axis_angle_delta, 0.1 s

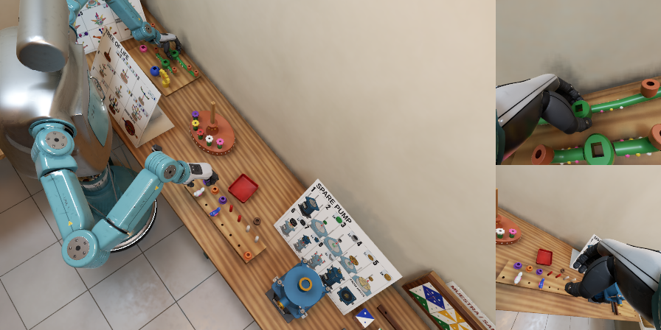R 441 -329 368, 0 0 -100, 99 13 0, 34, tips 15 22 124, 21 71 125, 4 71 126. L 423 495 34, 24 -22 -95, -68 -73 0, 33, tips 15 -22 124, 22 -69 126, 4 -70 125. Base. Camera 387 -848 1532, 16 43 -89, 98 -18 10

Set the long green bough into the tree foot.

right position: 0.0 0.0 0.0; gripper: 3.4; thumb: 0.0 0.0 0.0; index: 0.0 -0.1 0.0; middle: 0.0 0.0 0.0
left position: 0.0 -0.1 3.2; rotation: 0.15 -0.87 0.47 0.1; gripper: 1.8; thumb: 0.2 -2.0 -0.5; index: -0.1 1.3 -0.4; middle: 0.0 0.7 -0.2
base: 0.0 0.0 0.0
